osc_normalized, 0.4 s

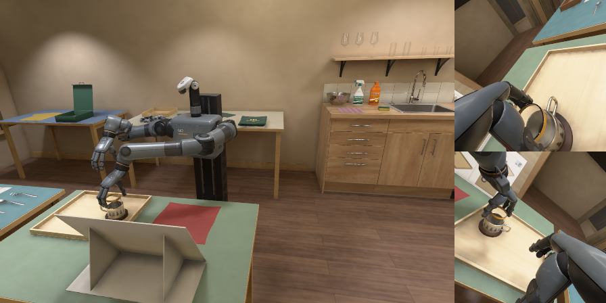R 470 -319 183, -1 -1 -100, 100 1 -1, 96, tips 17 -13 122, 29 106 123, 6 107 125, -18 107 121. L 641 -151 104, -2 1 -100, -93 36 2, 86, tips 17 5 124, 28 -97 126, 6 -99 125, -17 -98 121. Base. Camera 1426 697 704, -88 -32 -36, -33 94 -3

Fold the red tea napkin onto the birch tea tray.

[0.041, 0.070, -0.021, 0.000, 0.000, 0.000, -0.74, 0.000, 0.089, 0.011, -0.006, -0.048, 0.009, 0.000, -0.051, 0.000, 0.008, -0.047, 0.001, -0.102, 0.199, 0.327, -0.001, -0.002, 0.065, -0.34, 0.000, -0.084, 0.002, -0.007, 0.061, 0.001, 0.000, 0.084, 0.000, 0.006, 0.086, 0.000, 0.000, 0.000, 0.000]
